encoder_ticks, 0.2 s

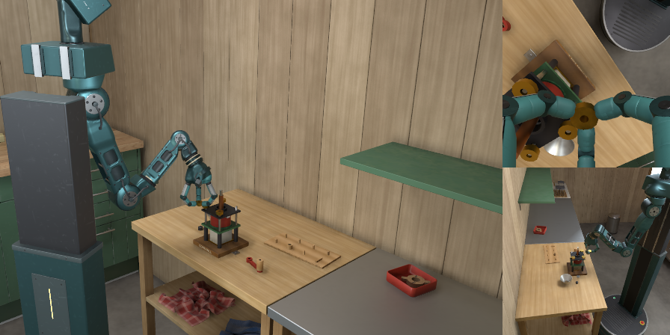R joints 35 11 123 -36 -107 -138, 330 -251 1032, 1 0 -100, 11 99 0, 21, tips 0 -21 135, 16 9 135, -15 9 135. Torso joints 802. Base. Camera -1236 -938 1766, 90 28 -33, 31 -95 2
2447,2172,3443,1638,828,481,21,0,-21,135,16,9,135,-15,9,135,802,0,0,2048

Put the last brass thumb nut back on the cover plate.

2482,2273,3398,1641,790,424,7,0,-15,132,8,4,130,-7,4,130,802,0,0,2048
